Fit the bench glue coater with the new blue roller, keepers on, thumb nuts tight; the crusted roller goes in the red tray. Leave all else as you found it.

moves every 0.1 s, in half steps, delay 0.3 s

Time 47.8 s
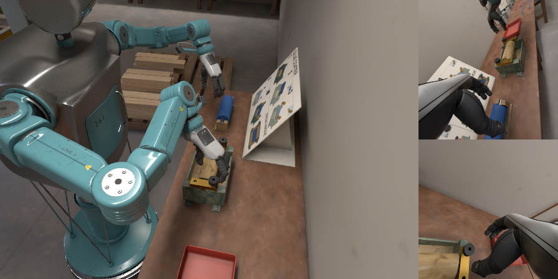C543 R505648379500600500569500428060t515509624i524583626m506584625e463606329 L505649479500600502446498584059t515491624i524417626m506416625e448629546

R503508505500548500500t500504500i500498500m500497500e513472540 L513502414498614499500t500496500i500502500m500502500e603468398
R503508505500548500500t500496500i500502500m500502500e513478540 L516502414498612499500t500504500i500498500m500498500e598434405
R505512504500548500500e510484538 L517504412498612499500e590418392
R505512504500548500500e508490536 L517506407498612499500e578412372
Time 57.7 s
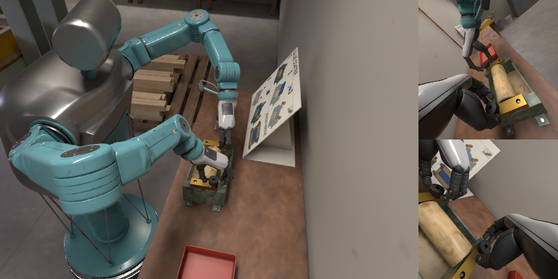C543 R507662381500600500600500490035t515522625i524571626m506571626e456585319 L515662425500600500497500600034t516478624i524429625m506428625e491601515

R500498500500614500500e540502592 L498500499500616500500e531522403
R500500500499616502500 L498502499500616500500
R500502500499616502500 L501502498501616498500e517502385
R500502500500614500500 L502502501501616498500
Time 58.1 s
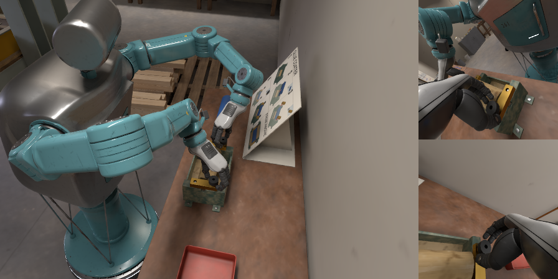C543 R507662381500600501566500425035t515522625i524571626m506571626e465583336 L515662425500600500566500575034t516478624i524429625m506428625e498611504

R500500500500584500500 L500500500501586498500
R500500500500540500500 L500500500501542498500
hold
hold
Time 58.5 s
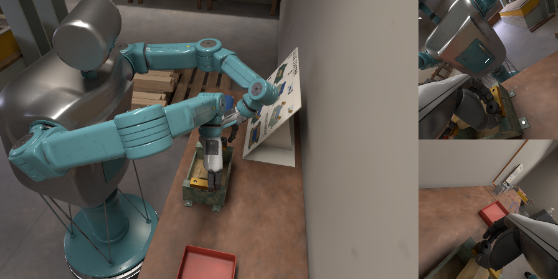C543 R507662381500600500490500400035t515522625i524571626m506571626e472588350 L515662425499600499600501503034t516478624i524429625m506428625e502614482

L501500498
R500500500500500500500
R500500500t500504500i500496500m500496500 L500500500501500498500t500497500i500503500m500504500
Rt500510500i500491500m500494500e499494507 Lt500492500i500508500m500509500
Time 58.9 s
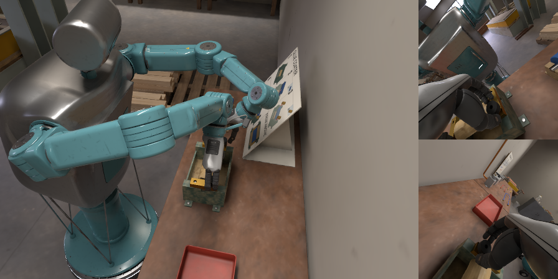C543 R507662381500600500481500402035t515522625i524571626m506571626e473590352 L515662425499600500600501493034t516478624i524429625m506428625e502614477

R500502500500498500500t500506500i500494500 Lt500498500i500501500m500501500
R500500500t500500499i500494500m500494500 L500502500500498500500t500491498i499503499m500503498
R500500497500488500500t500502499i500498499m500499499 L500502500500488500500t501484495i499506498m500505497
R501500498500448500500t501512497i499494498m500496498 L500500500500448500500t501483495e501496548
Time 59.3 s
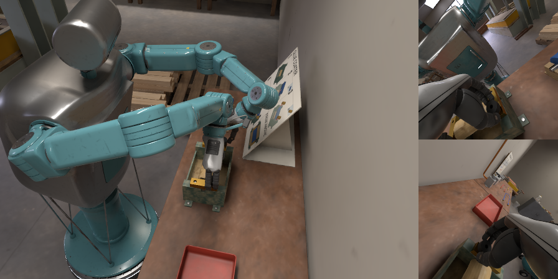C543 R507662381500600500481500402026t515526625i524566626m506567626e473589352 L515662425500600500600500493026t516475624i524434625m506434626e502613477

R500500500500408500500t502522494i499492497m500494497 L497498500500408500500t502483495i499507498m500506498
R499498502500390500500t502527492i498489497m500491497 L497498500500388500500t502482495i499508498m500506498e490494610
R500498500500386500500e468476433 L497498497500384500500t504480494
R498498499500384500500m500491496 L497498497499384502500t505478494i498510498m500508498
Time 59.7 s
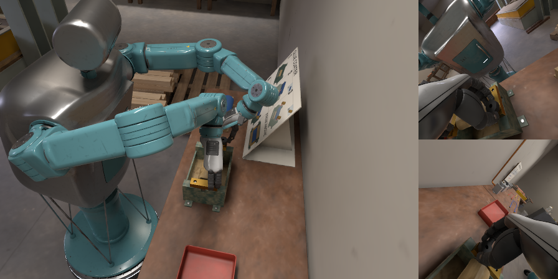C543 R508662381500600500506500400023t515526624i524563625m506565625e472588351 L516662425501600500598499517022t514472623i524434625m506435624e502613480

R498500499500386500500i498488496e458494411 L497498497499384502500t505478493e466476598
R500500497500394500500t501524492m500490496 L497498497499392502500
R500498497500402500500e454512413 L497498497499400502500e464442554
R500500497500412500500 L497500497499410502500
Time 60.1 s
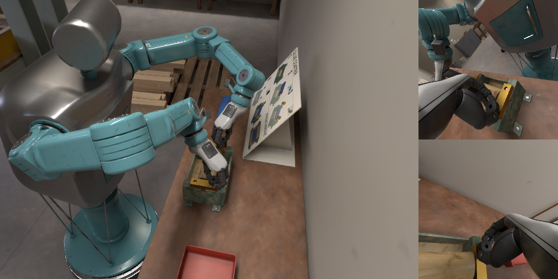C543 R507662382500600500578500437021t516528624i524564626m506564625e466583337 L516662425501600501554499584021t513472624i524435625m506436624e499611502

R500500497503422500500 L497500497497420500500
R500500497502428501500e463518447 L497500497497428500500e479432497
R500500497500430500500 L495500496499430502500t507477493e483440486
R500500497502430501500 L495500496500430500500e493464484
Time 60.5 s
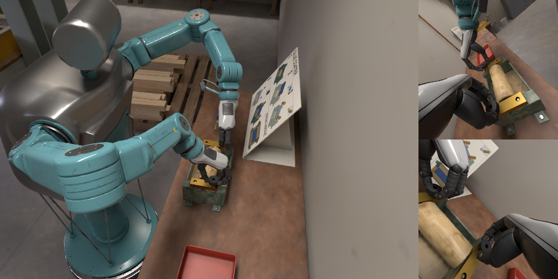C543 R507662382500600499600500500021t516528624i524564626m506565625e457585320 L516662425500600501488499599021t513472624i523436625m506437624e492601514

R500500497502432501500 L495500496500430500500
R500500497502432501500 L497500495500430500500
R500500497500430500500 L497500495500428500500
R503500497500428500500 L497500495498428499500
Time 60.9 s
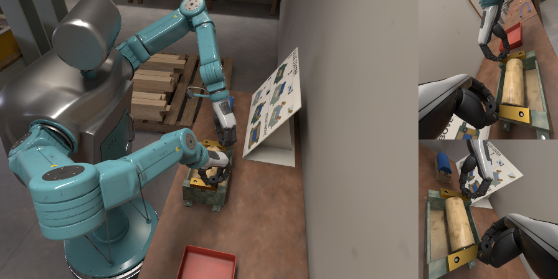C543 R507662382500600499587501549021t516528624i524564626m506565625e450589311 L516662425500600501441500581021t513472624i523435625m506436624e488590512

R503500497500426500500 L497500495500426500500e512480439
R501500498502418501500 L497500495500418500500
R500500497502408501500 L498502493500406500500t508478493i499510497
R501500498500398500500 L498502493500396500500e510486396
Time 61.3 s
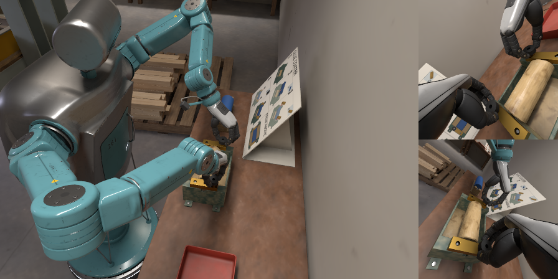C543 R507662382500600499552501585021t516528624i524564626m506565625e450596307 L516662425500600500409500542021t513472624i523435625m506436625e490587505

R501500498500388500500 L500500494500390500500
R501500498500384500500e566522577 L500502494500386500500e503504398
R501500498500384500500 L500502494500384500500m499509496
R501500498500384500500e557506596 L500500494502384501500
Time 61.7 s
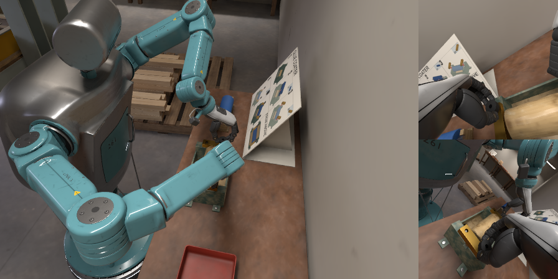C543 R507662381500600499487501599021t516528624i524564626m506565625e458608311 L516661425500600500403500474021t514471624i524435625m506436625e493584488

R501500498498386499500 L500502494502386501500
R500500500497414500500 L500500494500414500500i497511496
R500500500497458500500 L501500496500458500500
hold
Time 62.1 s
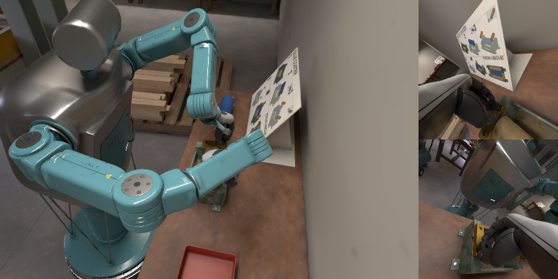C543 R507662381500600501418499557021t516528624i524564626m506565625e471612328 L515661425500600500454500411020t516471624i524434625m505436624e493586470

hold
Rt500515496i499492498m500494498 Lt502486496i499510498m501506498
Rt500504499i500498499m500498499 Lt500496499i500503499m500502499
Rt500499500i500501500m500501500 Lt500501500i500499500m500499500
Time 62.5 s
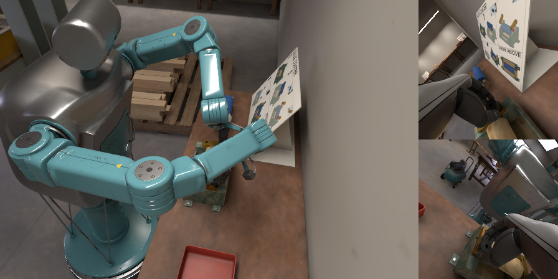C543 R507662381500600501405500531021t516528624i524564625m506565625e475613337 L515661425500600500481500402020t518470624i523433625m505436624e494590464

R501500498498510499500t500499500i500502500m500501500 L503502497498510499500t500501500m500499500
R501500498498548499500t500499500i500502500m500502500e486492464 L503502497498548499500t500502500i500499500m500499500
R500500500500588500500t500498500i500502500m500503500 L501500498498588499500t500502500i500498500m500498500e494472537
R498500499500610500500t500496500i500505500m500505500 L501500498498610499500t500504500i500496500m500497500
R498500499500616500500e442492405 L500498500500614500500i500498500m500497500e494476574
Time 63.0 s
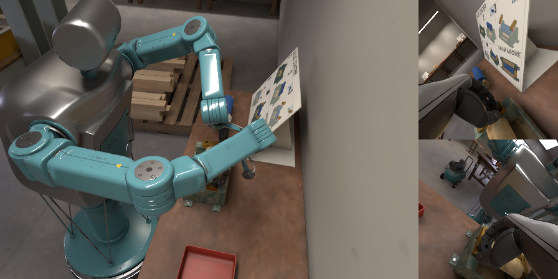C543 R507661381500600500406500533025t516526625i524566626m506566625e475613337 L515661425500600500478500402024t517472624i523431625m505434625e494590465

R500498500503618500500t500498500 L500498500500614500500t500502500i500501500
R500498500503616500500e432474423 L500500500498614499500t500502500i500501500e493492597
R500500500503608500500 L500500500498608499500t499502500m501500500
R502500501501602498500e446446462 L499498502500600500500m501499500
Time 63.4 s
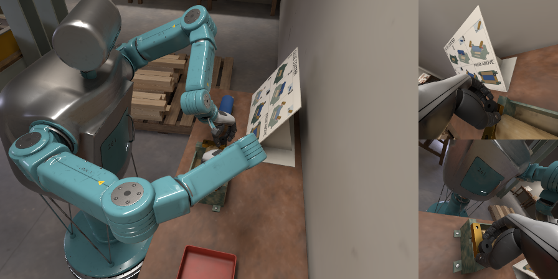C543 R507662381500600498450502587033t515522625i524570626m506571625e466611320 L516662424500600500419500441031t517475624i523428625m505430625e493585476

R502500501501592498500e457430482 L499500502499588502500t498501500
R500498500501580498500 L502500501499578502500
R500498500503572500500 L502500501499570502500i500499500e486514562
R499500502502568501500 L502500501499568502500
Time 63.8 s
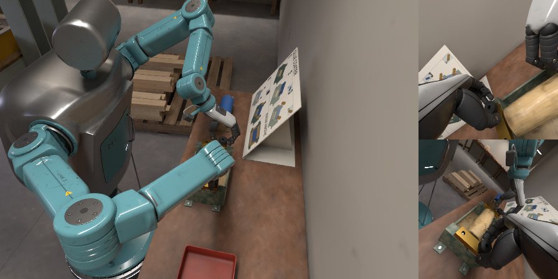C543 R507662381500600499527501596035t515522625i524571626m506571625e454604308 L515661424500600501401500515032t517477624i523429625m506430625e492585495

R499500502502568501500e498468517 L502500501500568500500e487502534
R499500502500568500500e509508502 L502502501500568500500
R503500500500570500500e521532500 L501500498500568500500
R503498500501570498500e529526512 L502498501498568499500e508552525
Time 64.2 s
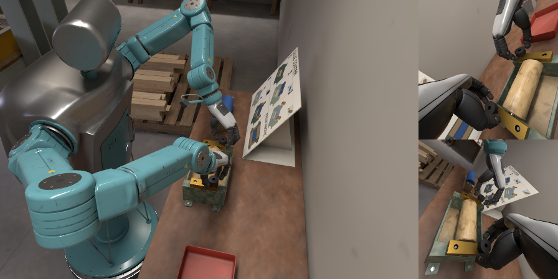C543 R507662381500600499572501569035t515522625i524571626m506571625e449589310 L515661424500600500423499564033t515477624i523429625m506429625e489588509

R502498501501572498500 L502498501498570499500
R502500501500572500500 L500502503500572500500
R502502501500580500500 L500500500500582500500
R500502500500592500500e549480579 L500500500499592502500
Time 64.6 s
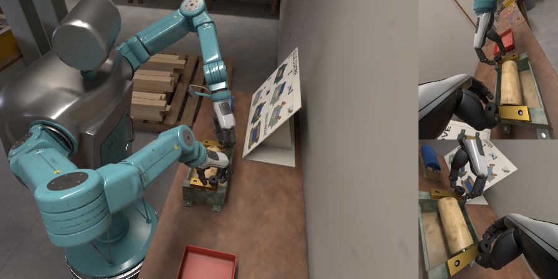C543 R507661381499600500596501526035t515522625i524571626m506571625e453592311 L515661424500600501462500593034t515477624i523429625m506429625e489592513

R503500500500600500500 L500500500499602502500
R501500498499608502500e546484597 L500500500498610499500e535534422
R500502500499614502500e541492596 L498502499498614499500
R500500500497616500500 L498500499498616499500
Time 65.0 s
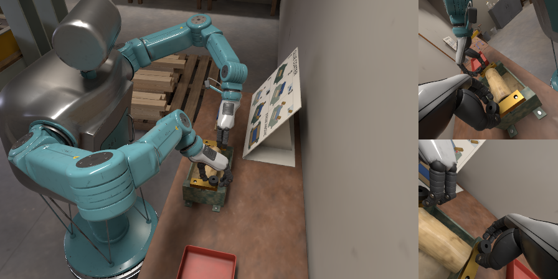C543 R507662381500600501595501469035t515522625i524571626m506571625e461590323 L515661425500600501519499598034t515477624i523429625m506429625e494606512

R500500500500616500500e530514573 L500502500501616498500
R498500499500614500500e523514565 L501502498501616498500e508502389
R500500500499594502500e511502552 L501500498501594498500
R499500502499550502500 L500498500503552497500
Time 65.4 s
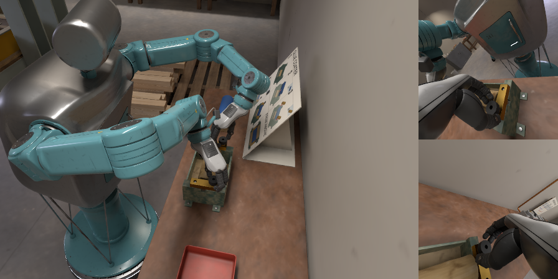C543 R507661381500600500543500410035t515522625i524571626m506571625e470589341 L515661425500600499584501554034t515478624i523428625m506429625e501612494

hold
R500500500
hold
hold
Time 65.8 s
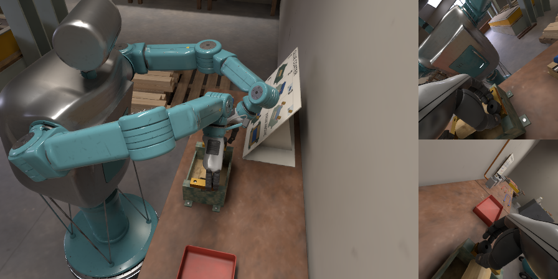C543 R507661381500600500481500402035t515522625i524571626m506571625e473590352 L515661424499600499600501494034t515478624i523428625m506429625e502613477

hold
Rt500507500i500494500m500495500 Lt500495500i500505500m501504500
Rm500489500 L500502500t500490500i500510500m501510500
Rt500506500i500494500m500495500 L500502500500498500500t500497500i500501500m500501500
R500500500500490500500t500501500i500494500m500497500 L500500500500490500500t501491498i500502499m499501499
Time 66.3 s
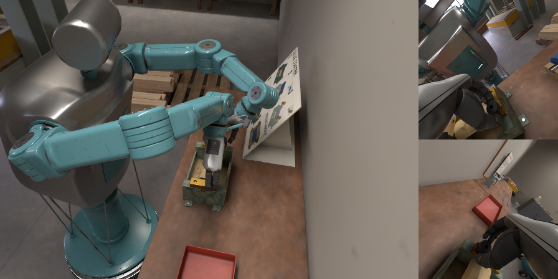C543 R507661381500600500481500402035t515522625i524571626m506571625e473590352 L515661425500600500600500493034t515478624i523428625m506429625e502612477

R500500500501452498500t500510497i499496499m500496498 L500500500500452500500t502483494i499506497m499504497
R500500500501412498500t501519494i498494497m500492496e480472465 L500500500500412500500t502478493i499509497m500508497e498498580
R499500502500390500500t501520494i499494497m500492496 L497498500500390500500t503481494m500506498
R497498500500386500500t500520494i499493498m499491497 L494498500500384503500t504480494i499510498m500506499e483490612
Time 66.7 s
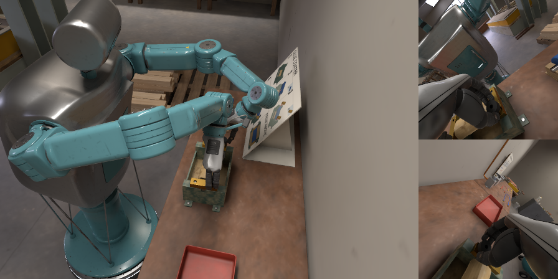C543 R507661381500600500484500401024t515526625i524564626m506566626e473590352 L516661425500600500600500496025t515473624i524433625m506433625e502613477

R498498499500384500500t500522493i499492498m499490496e464486422 L496498499500384503500t505479493m500506498
R498498499500384500500t500523492 L496498499499384502500
R498498499500386500500i499492497e451504403 L496498499499386502500t507478493e461464585
R500498497501390498500t499522492m500489495 L496500499499390502500e461438561
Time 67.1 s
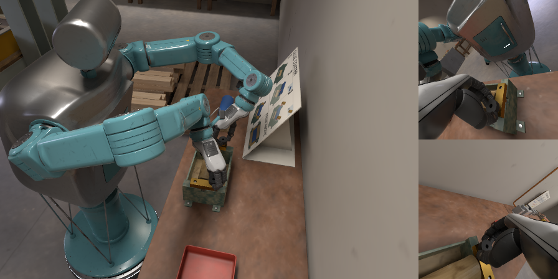C543 R507662382500600500552501415021t517529624i524563625m506565625e468585342 L516662425501600501578499562020t513471624i524435624m506437623e500612496

R500498497501404498500 L494500498500404500500
R500498497501420498500 L495500496497418500500
R500498497500428500500e464516450 L495500496497428500500e477426490
R500498497500430500500e468502467 L493500496499432502500e484442481
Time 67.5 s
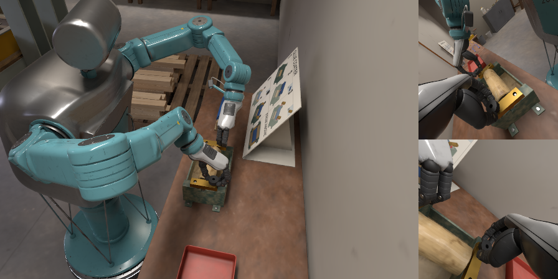C543 R507662382499600500598501480020t517529624i524563625m506565625e459585323 L516662425500600501509499600019t512471624i524436625m506437623e493603513

R501498496502432501500 L494500495502432501500t508478493e494466482
R501498496502434501500t498521493 L494500495500432500500
R503498497502434501500 L495500493498430499500
R503498497500432500500e501550474 L497500495498430499500t510478493i498509497m499507498
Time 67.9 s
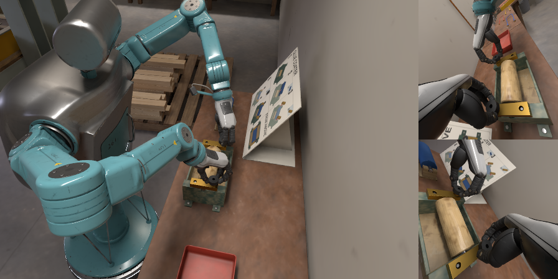C543 R507662382500600499594501534020t517530624i524563625m506565625e451589312 L516661425500600501456499590019t512471624i524436625m506437623e488589513

R503498497501430498500 L498500493500428500500
R503498497503426500500 L497500492500426500500e513482432
R503498497502416501500 L497500492500416500500e512478418
R503498497502406501500t497521493 L498502493500406500500e511482401
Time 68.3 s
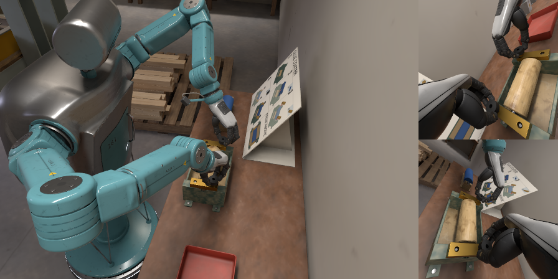C543 R507662382500600499567501574020t517529624i524563625m506565625e450594308 L516661425500600500418500557019t512471624i524435625m506437623e489586507

R503498497502396501500 L499502492500398500500
R501498498502388501500 L499502492500390500500e505494393
R503498500502386501500 L501502493500386500500
R503498500500384500500e565510593 L501500493501384498500
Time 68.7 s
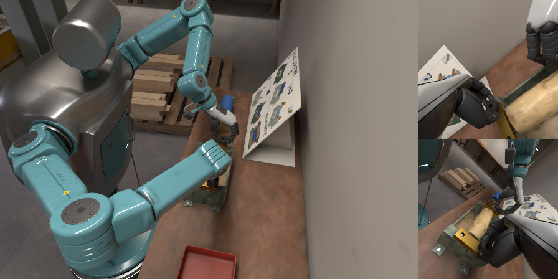C543 R507662381500600499514501599020t517530624i524563625m506565625e455606309 L515661425499600500400499501019t514471624i523435625m505437624e491582492

R503498500499384502500 L501500493501384498500
R502498501499386502500 L502502494500386500500
R502498501499418502500e531498571 L502502494500418500500t508480493i498512497
R502498501499462502500 L504502495500462500500
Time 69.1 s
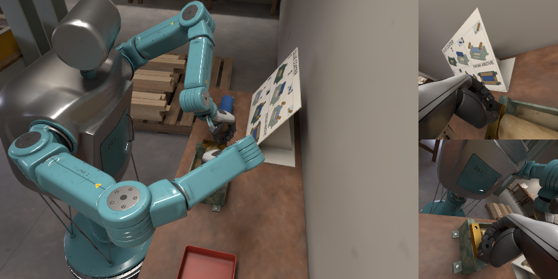C543 R507662381501600500438500578020t516530624i524563625m506566625e468612323 L515661425500600500430500429019t514470624i524434625m505437624e492583472

hold
hold
Rt497516495i499494499m500490497 L504502498t504483494
Rt499507498i499497499m500496498 Lt502492498i500506499m500503499
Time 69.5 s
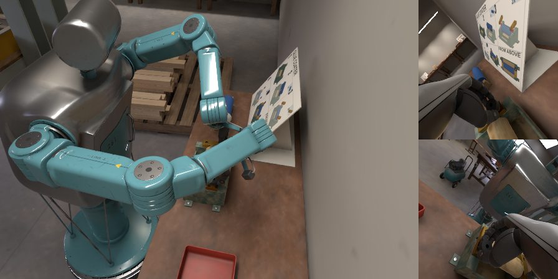C543 R507661381500600500405500532020t516529624i524563625m506566625e475612337 L515661425500600500480500402019t516469624i523433625m505437624e493588464

Rt501500500i500500499m499500500 Lt500501500i500499500m500499500
R500498503500508500500t500499500i500501500m500501500 L504502498498510499500
R499498502500548500500t500499500i500502500m500501500 L504502498498548499500t501501500i500498500m500498500e494480516
R500500500500590500500t499499500i500502500m500502500 L504502498498588499500t501502500i500498500m500498500
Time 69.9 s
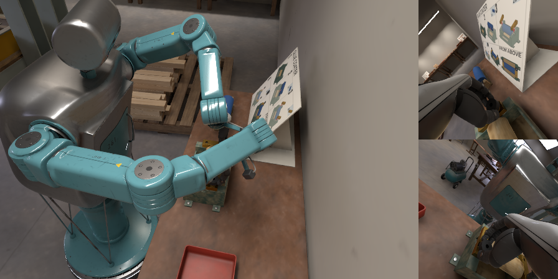C543 R507661381500600500405500531021t516529624i524563625m507566625e475612337 L515661425500600500481500402020t517470624i523432625m505437624e493589464

R501500498500610500500t500497500i500504500m500504500e452492409 L503500497500610500500t501504500i500496500m500496500
R500500500500614500500t500495500i500505500m500504500 L501498498500616500500i500497500m500496500
R500500500501616498500m500502500 L500498500498616499500t500502500i500499500e495482588
R500500500503614500500t500498500e431478420 L500500500497614500500i500501500
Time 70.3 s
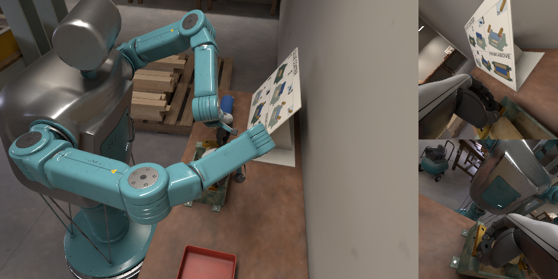C543 R507661381500600499420501560026t515526624i524566625m506568625e472612330 L515661425500600500451500413025t517472624i523430626m505434624e492585468

R500500500503608500500 L500500500500606500500t499502500m501499501
R500498500501602498500e444444460 L500498503500598500500
R498500499501590498500 L500500503500590500500
R500500500501578498500e470432498 L502500501499578502500t499502500e487516576
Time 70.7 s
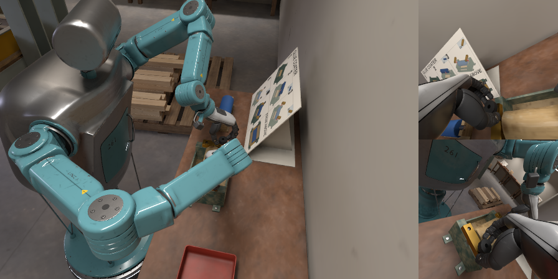C543 R507661381500600499490501599034t515522624i524571625m506571625e459609312 L515661424500600500402500479031t517475624i523427626m505430624e492582485

R500500500502572501500 L500502500499570502500i501501500m501499500
R499500502502570501500 L500500500499568502500e487508546
R499500502502570501500e498468517 L500502503500570500500e487504536
R500500500500570500500 L502498501500570500500
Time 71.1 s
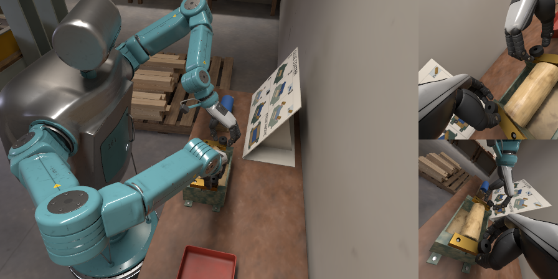C543 R507661381500600499553501585035t515522624i524571625m506571625e450597307 L515661424500600500410500543033t516477624i523428626m506429625e490585503

R501500498500572500500 L501498498500570500500e502530528
R504498501500572497500 L503500500497570500500
R503498503500572497500 L500500503497572500500
R502500501500572500500 L502500501500574500500
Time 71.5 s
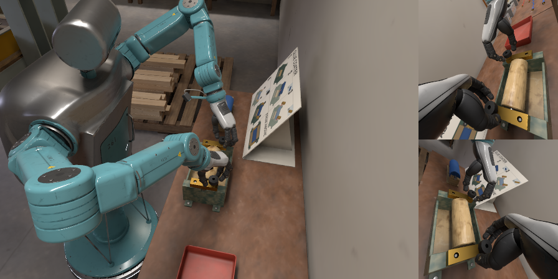C543 R507662381499600500587501549035t515522624i524571625m506571625e450588311 L515661424500600501442499581034t516478624i524429626m507428625e488587511

R500500500502582501500e538480564 L500500500500582500500
R500502500500592500500 L499500502498592499500
R502500501500602500500e544482587 L499500502498602499500
R500500500500610500500 L500500500498610499500
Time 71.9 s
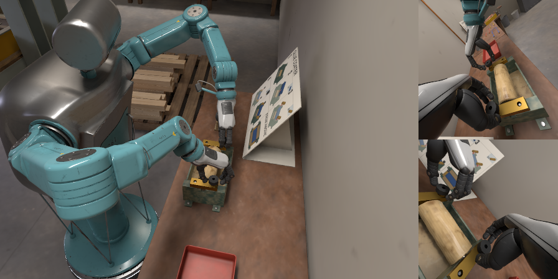C543 R507661381500600500600500499035t515522624i524571625m506571625e455585319 L515661424500600500489499599034t516478624i524429626m507428625e491599514

R500500500500614500500 L500500497500616500500e532524401
R500502500499614502500 L500502497500616500500
R500500500499614502500e531520571 L501502498501616498500e518504384
R500500500500614500500 L500504500501616498500
